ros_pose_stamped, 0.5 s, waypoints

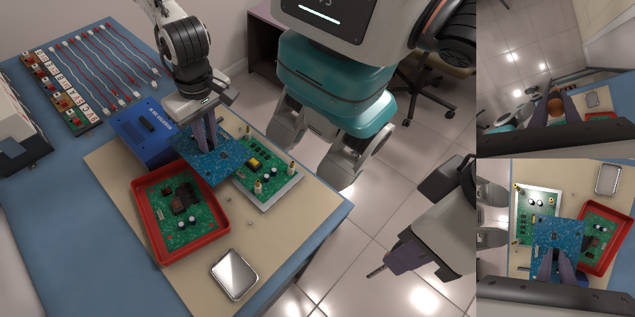R 425 -50 120, 0 -1 -100, 100 0 0, 15. L 406 362 253, 0 0 -100, 98 -18 0, 29. Base. Camera 615 302 614, -35 -45 -82, -74 67 -5
right_pose: {position: {x: 0.4253, y: -0.0499, z: 0.1198}, orientation: {x: 0.707, y: 0.707, z: -0.002, w: 0.004}}
right_gripper: {position: 0.0153}
left_pose: {position: {x: 0.4060, y: 0.3621, z: 0.2534}, orientation: {x: -0.767, y: -0.642, z: 0.002, w: 0.001}}
left_gripper: {position: 0.0288}
base: {forward: 0.0000, left: 0.0000, turn_left: 0.000}

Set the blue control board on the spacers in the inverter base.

right_pose: {position: {x: 0.3479, y: 0.0251, z: 0.1053}, orientation: {x: 0.707, y: 0.708, z: -0.003, w: 0.002}}
right_gripper: {position: 0.0000}
left_pose: {position: {x: 0.4059, y: 0.3623, z: 0.2533}, orientation: {x: -0.767, y: -0.642, z: 0.002, w: 0.001}}
left_gripper: {position: 0.0001}
base: {forward: 0.0001, left: 0.0001, turn_left: 0.000}
